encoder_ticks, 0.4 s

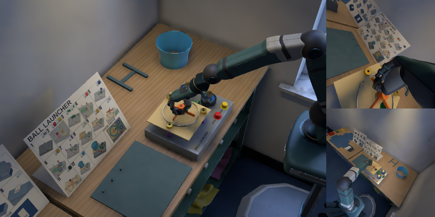R joints -16 16 109 18 -1, 588 170 1022, 0 -1 -100, 96 29 0, 13, tips 16 32 124, 24 60 125, 5 60 125. Torso joints 602. Base. Camera 190 1210 2249, 28 -62 -74, -91 -42 0
1862,2229,3288,2253,2038,13,16,32,124,24,60,125,5,60,125,602,0,0,2048

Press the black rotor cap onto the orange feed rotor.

1925,2222,3281,2266,2033,0,18,52,117,22,49,121,6,51,121,602,0,0,2048
